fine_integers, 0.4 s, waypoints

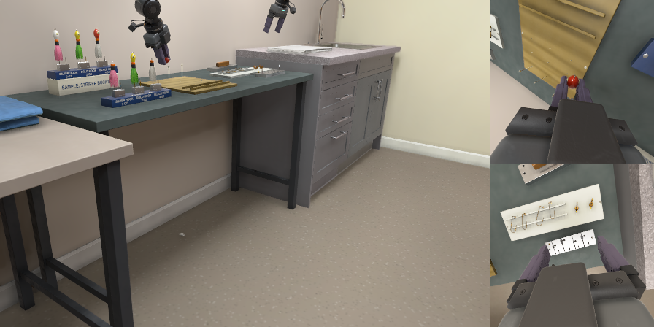R 256 -450 1043, 34 0 -94, 0 -100 0, 94. L 265 275 939, 16 -45 -88, -15 87 -47, 20. Base. Camera -908 1319 1099, 56 -75 -35, -80 -60 3
25642,-45029,104252,-30920,53,-5467,9400,26527,27463,93872,-2779,29253,-7183,2027,0,0,0

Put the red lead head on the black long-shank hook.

25615,-45040,104252,-30928,55,-5467,9400,23790,32097,96564,-6413,32145,-9252,0,-2,5,0
